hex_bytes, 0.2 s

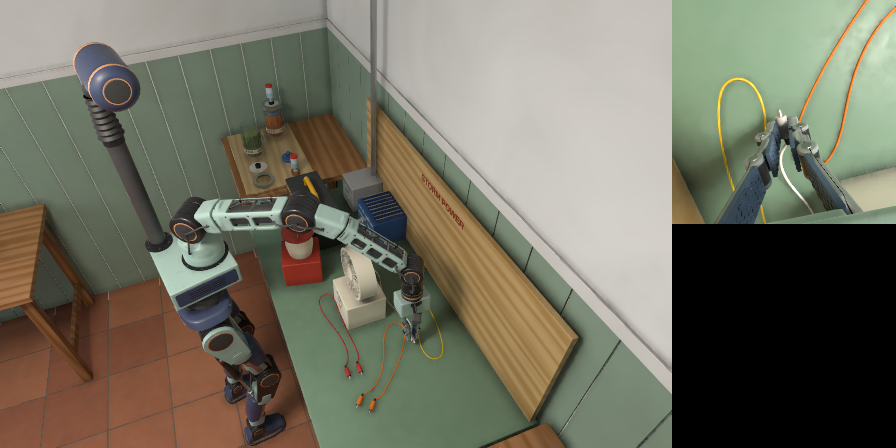R 172 1292 848, 4 99 -10, -95 1 -30, 12. Base. Camera 2149, -4 69 73, 100 5 0

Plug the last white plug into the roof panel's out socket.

62774D6F67D77F67DEFF3800800800
